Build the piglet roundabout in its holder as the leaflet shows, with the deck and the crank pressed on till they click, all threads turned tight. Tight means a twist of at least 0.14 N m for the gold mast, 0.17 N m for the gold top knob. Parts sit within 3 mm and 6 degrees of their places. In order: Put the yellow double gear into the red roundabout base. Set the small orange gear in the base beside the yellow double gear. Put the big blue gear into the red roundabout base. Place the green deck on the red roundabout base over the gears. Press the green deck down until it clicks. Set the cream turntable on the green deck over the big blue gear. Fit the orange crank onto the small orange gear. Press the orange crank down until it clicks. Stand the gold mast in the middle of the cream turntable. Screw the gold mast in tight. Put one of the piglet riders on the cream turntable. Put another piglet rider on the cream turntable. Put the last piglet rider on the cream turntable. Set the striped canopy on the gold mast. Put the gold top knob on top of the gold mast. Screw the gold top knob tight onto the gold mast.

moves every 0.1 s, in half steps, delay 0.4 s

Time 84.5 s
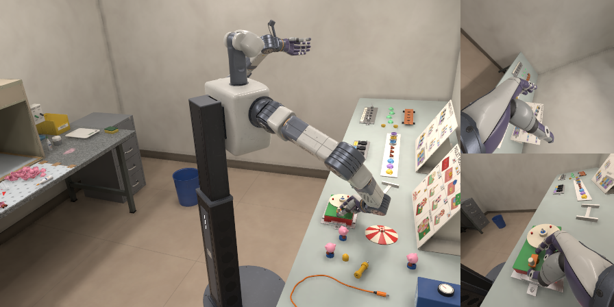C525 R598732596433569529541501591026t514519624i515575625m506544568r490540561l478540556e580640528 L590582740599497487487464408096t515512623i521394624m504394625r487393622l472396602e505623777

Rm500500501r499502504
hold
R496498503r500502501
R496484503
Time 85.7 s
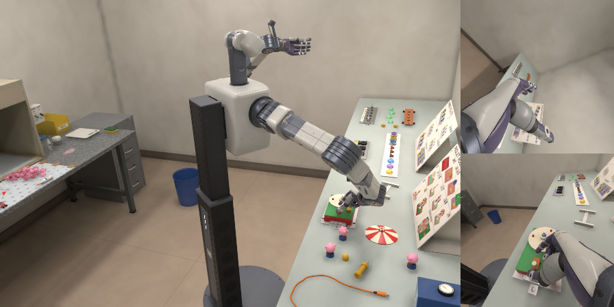C525 R597726596442578524541502591026t514519624i515575625m506543574r490542568l479539559e577633524 L590582740599497487487464408096t515512623i521394624m504394625r487393622l472396602e505623777

R492512498492500473500
R498518499
R500520500
R500520500498500499500
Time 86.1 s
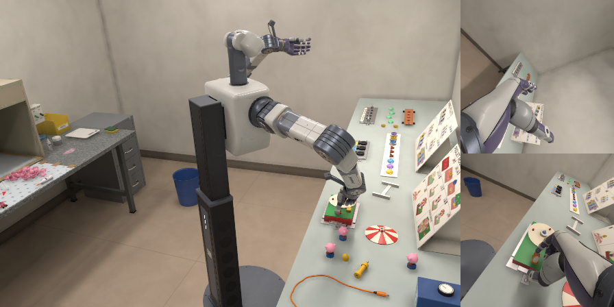C525 R594727593475596509540501592026t514519624i515575625m506543574r490541567l479539559e570622520 L590582740599497487487464408096t515512623i521394624m504394625r487393622l472396602e505623777

R499522497
R497522496
hold
Ri499503501
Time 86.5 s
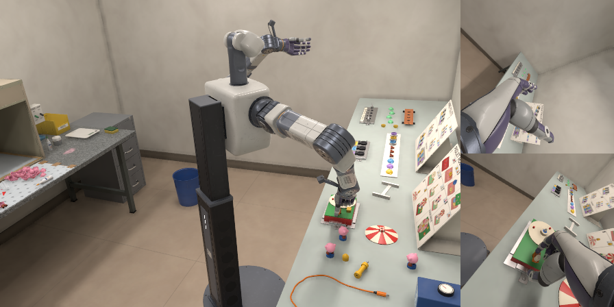C525 R594729594484598508540499592025t514519624i515574625m506543574r490540566l479539559e570621519 L590582740599497487487464408096t515512623i521394624m504394625r487393622l472396602e505623777

Ri499504501
hold
Ri499505502
Ri499506502
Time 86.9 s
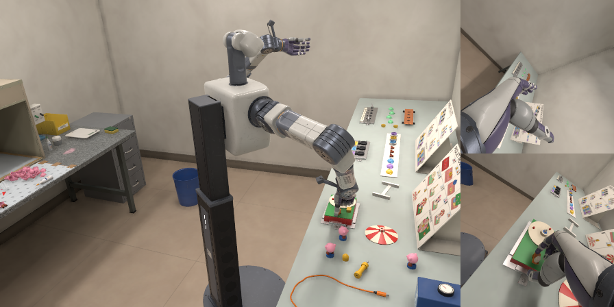C525 R594730594485599508540499591024t514519624i515572624m506543574r490540566l479539559e570622520 L589582740599497487487464408096t515512623i521394624m504394625r487393622l472396602e505623778

L495500504500498500500
Ri500507501 L477500513500492500500
L452500527500484500500
L426500542500476500500
Ri499508501 L410500552500470500500e418476514
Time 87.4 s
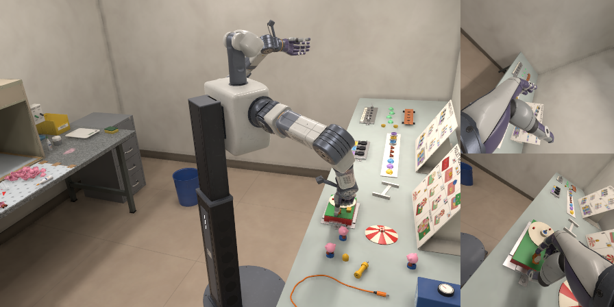C525 R594730595485599508540498591024t514519624i515572625m506543574r490540566l479539559e570622520 L589582740599497487487464408096t515512623i521394624m504394625r487393622l472396602e505623778

Ri499508502 L401500556500468500500e403474512
L398500557499468502500e397474507
Ri499509502 L401500556499468502500e395480502
L402500557499468502500e398488496
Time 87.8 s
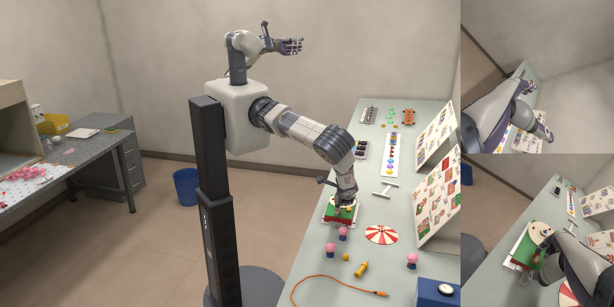C525 R594730594485599508540498591024t514519624i515573625m506544574r490540566l479539559e570622520 L579582747600497498497464407096t515512623i521394624m504394625r487393622l472396602e498623779

L401502559502466501500e397494489
Ri500510500 L401500559502466501500
L401500559500466500500
L404500558499468502500
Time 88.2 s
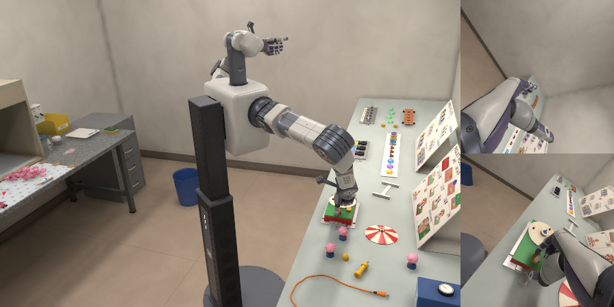C525 R594729594486599508541498591025t514519624i515573626m506543574r490540566l479539559e570621520 L559581758598497519516464408096t515512623i521394624m504394625r487393622l472396602e479618781

Ri499510501 L410500555499470502500
Ri499510501 L423500548500474500500
L443500536500480500500
Ri499511501 L467502521500488500500
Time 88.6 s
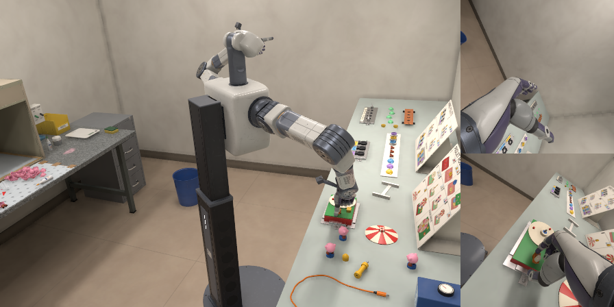C525 R594730594486599508541498591025t514519624i515574625m506544574r490540566l479539559e570622520 L539581770592497539536464414096t515512623i521394624m504394625r487393622l472396602e460618778

hold
hold
hold
L506500501
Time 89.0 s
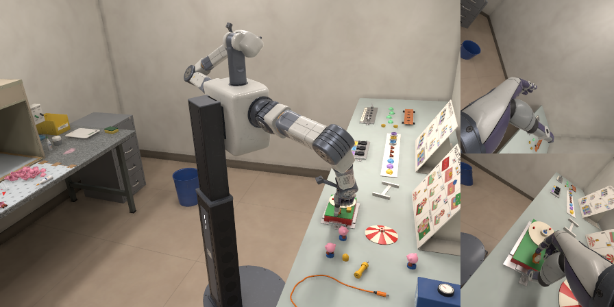C525 R594730594486599508541498591025t514519624i515574625m506544574r490540566l479539559e570622520 L524581779585497553548464420096t515512623i521394624m504394625r487393622l472396602e444620772

R500518491i500511502
R500506491
R500492491
R500478496e486484493
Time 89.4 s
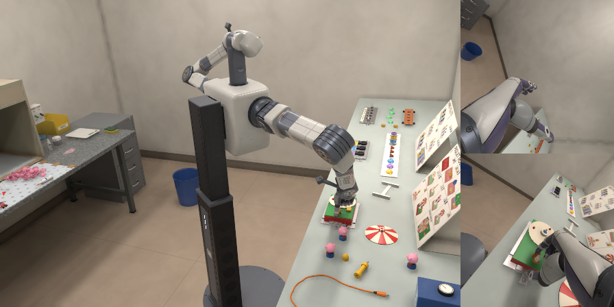C525 R594730594485599508540498591025t514519624i515574625m506544574r490540566l479539559e570621520 L523582780584497554549464421096t515512623i521394624m504394625r487393622l472396602e441620771

R501462498i500499499
R501458498i500492499
R498466499i500491499
R498482499
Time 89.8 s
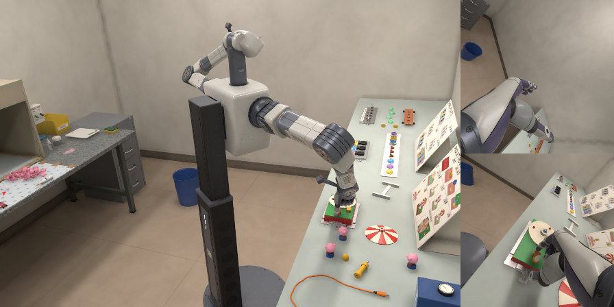C525 R594729593484599507540500592030t514519624i515584627m506544574r490540566l479539559e569621519 L524582780584497554549464421096t515512623i521394624m504394625r487393622l472396602e441620771

R500494500
hold
hold
hold
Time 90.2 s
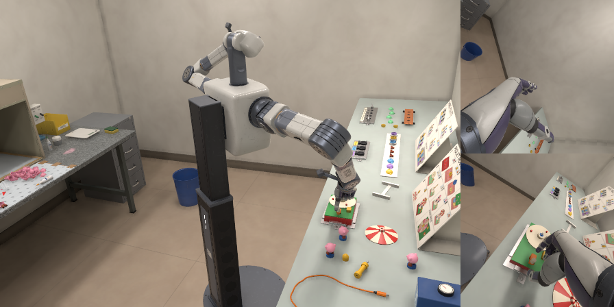C525 R594722593484598507540500592026t514519624i515576626m506544574r490540566l479539559e566616518 L523581780584497554549464421096t515512623i521394624m504394625r487393622l472396602e441620771

B497498500
B489490499
B476480499
B465471499
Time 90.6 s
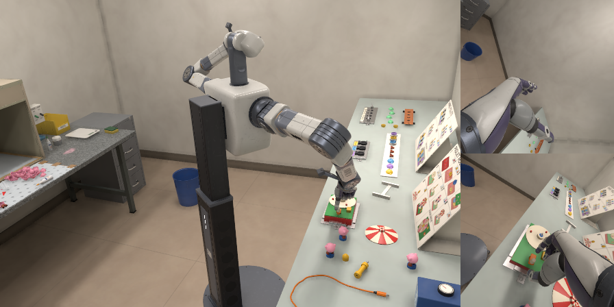C525 R594721593484598507540501592026t514519624i515575626m506544574r490540566l479539559e566615518 L524582780584497554549464421096t515512623i521394624m504394625r487393622l472396602e441620771

B457464498
B454461498
B455463498
B461467499
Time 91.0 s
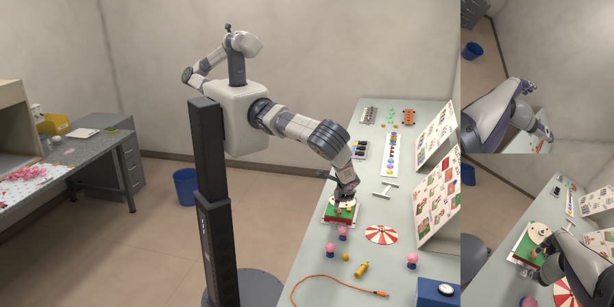C525 R591721587483598506540501591026t514519624i515575626m506544574r490540566l479539559e563616513 L522583774584498554549464421096t515512623i521394624m504394625r487393622l472396602e439620766

B472476499
B483486499
hold
hold
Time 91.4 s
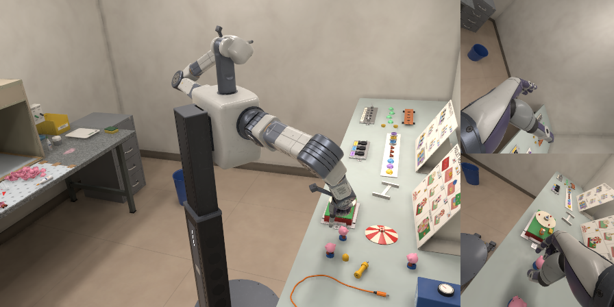C525 R581721562484598507541500591026t514519624i515575626m506544574r490540566l479539559e553616491 L512581749585497553549464420096t515512623i521394624m504394625r487393622l472396602e431620745

hold
hold
hold
hold
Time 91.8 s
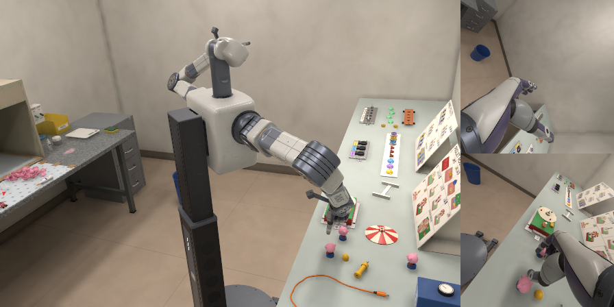C525 R577721555484598507541500591026t514519624i515575626m506544574r490540566l479539559e549616480 L509581742585497553549464420096t515512623i521394624m504394625r487393622l472396602e427620735

hold
hold
hold
hold
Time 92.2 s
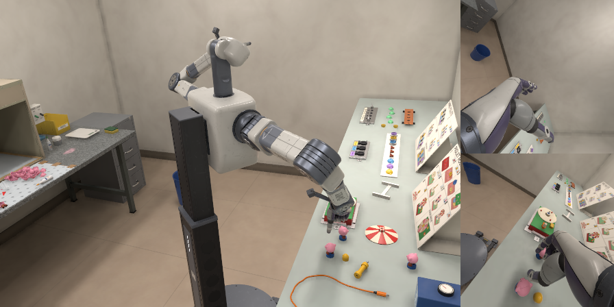C525 R578721556484598507541501591026t514519624i515575626m506544574r490540566l479539559e549616481 L509582743585497553549464420096t515512623i521394624m504394625r487393622l472396602e427620735

hold
R503502495500486496500t501504500i500496500
R505502494502470492500
R511502492502450488500t500501500
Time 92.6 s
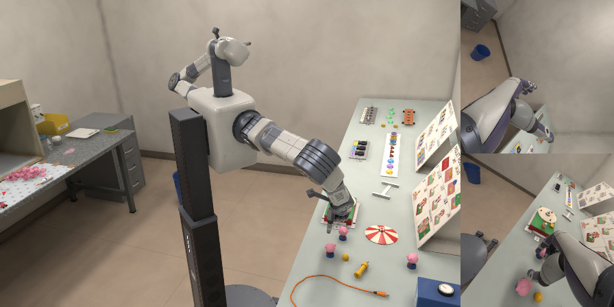C525 R578721556484598507541501591026t514519624i515575626m506544574r490540566l479539559e549616481 L509582743585497553549464420096t515512623i521394624m504394625r487393622l472396602e427620735

R513502489503436486500t500505499i500493498m500500498r500500498l500500499
R513504484502426483500t500502500i500496499m500500499r500501500l501500500
R513506484503424481500t500501500i500501500m500500501l500500501
R515506485503424481500m500500501r500500501l500500501
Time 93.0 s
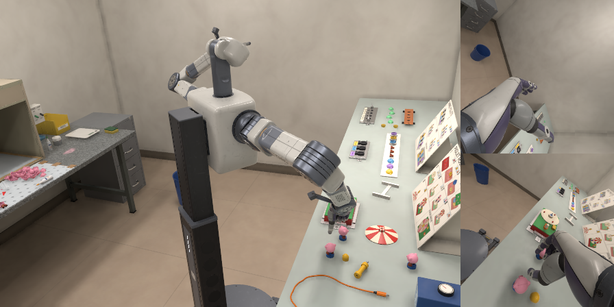C525 R579722555487599505526498597021t515522624i515572626m506544574r490540566l479539559e549617481 L509582743585497553549464420096t515512623i521394624m504394625r487393622l472396602e427620735

R516506483505424482500t500499500
R516504482507422483500
R515504481508422484500
R515504481510424485500
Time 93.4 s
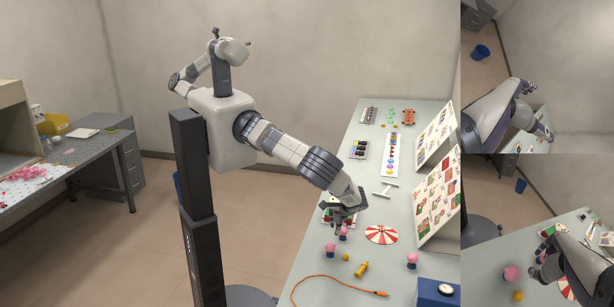C525 R582723552497600503478496597018t515524624i515570625m506543574r490541566l479539560e552621482 L509582743585497553549464420096t515512623i521394624m504394625r487393622l472396602e427620735

R516506482512424486500
R516506482515424490500
R518506482515424492500
R517506480517424493500
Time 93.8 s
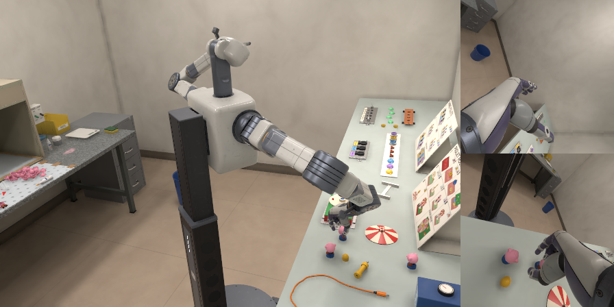C525 R585723549505600508438497578019t515523624i515571625m506543574r490540566l478539560e555625484 L509582743585497553549464420096t515512623i521394624m504394625r487393622l472396602e427620735

R519506481516424495500
R519506481517424498500
R521506482516424499500
R520506483518424500500e534522529
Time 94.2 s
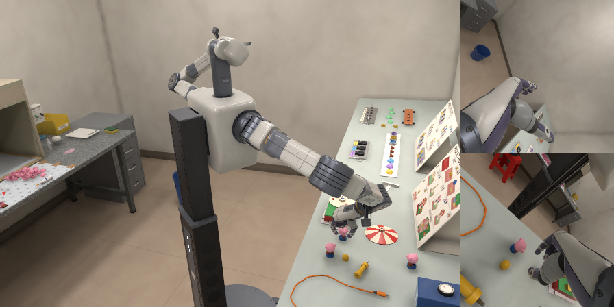C525 R588724546505598520408496538019t515523624i515571625m506543574r490540566l478539560e560630486 L509582743585497553549464420096t515512623i521394624m504394625r487393622l472396602e427620735

R522506484517424502500
R522506484515424506500
R522506484514424507500
R524506485515422510500
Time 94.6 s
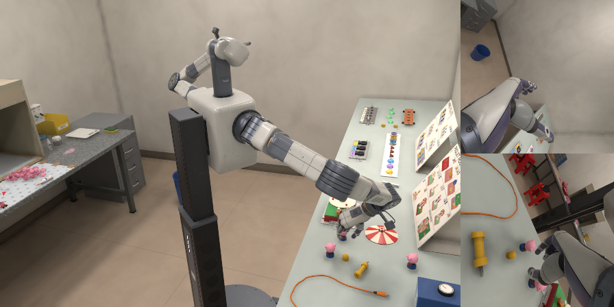C525 R591725542493595532401496490019t515523624i515571625m506543574r490540566l478539560e565635491 L509582743585497553549464420096t515512623i521394624m504394625r487393622l472396602e427620735

R523506487514422512500
R523508487510422515500
R522508489509422514500
R521508491508424515500
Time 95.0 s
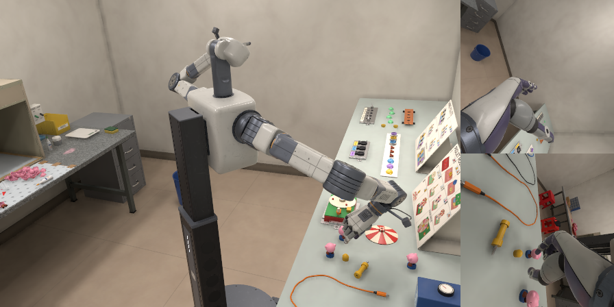C525 R595726539471590533421497438019t515523624i515571625m506543574r490540566l478539560e573641498 L509582743585497553549464420096t515512623i521394624m504394625r487393622l472396602e427620735

R519508490505424516500
R518506491502424517500e528504537
R518506491501422516500e529490535
R518506491500422518500e532482537
